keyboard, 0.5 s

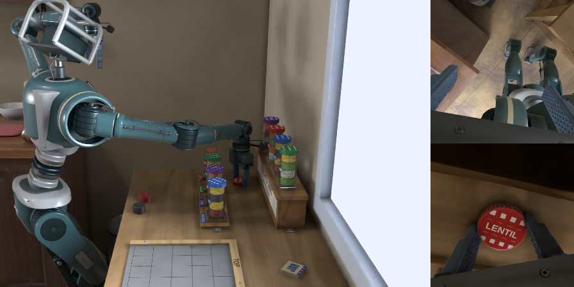R 112 747 1855, 1 100 1, 47 0 -88, 58. L -487 347 2110, 0 100 0, 52 0 -85, 110. Base. Camera 761, 1 31 95, 100 -2 0

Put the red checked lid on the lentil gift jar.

R> a1 r36 l1 x10
